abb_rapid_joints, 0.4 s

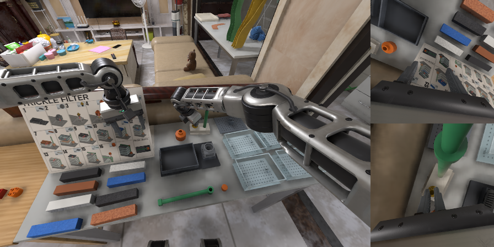R joints 77 -5 -113 42 -106 72 -71, 578 -61 814, 24 -31 -92, -79 -61 0, 11. L joints 87 44 -95 103 -93 84 82, 439 181 938, -1 0 -100, -39 92 0, 70. Torso joints 441. Base. Camera 119 -2 1313, 67 -2 -74, -3 -100 0
T_ROB_R: MoveAbsJ [77.1,-5.0,-112.9,41.6,-106.1,71.8,-71.4], vmax, fine, tool0;
T_ROB_R: g_MoveTo 10.6;
T_ROB_L: MoveAbsJ [87.1,44.3,-95.2,102.9,-93.2,83.5,81.6], vmax, fine, tool0;
T_ROB_L: g_MoveTo 69.8;
Set_torso [440.8];
Set_base [0.0,0.0,0.0];

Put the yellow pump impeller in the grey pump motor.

T_ROB_R: MoveAbsJ [79.9,-2.9,-112.3,46.8,-105.6,73.9,-69.6], vmax, fine, tool0;
T_ROB_R: g_MoveTo 0.0;
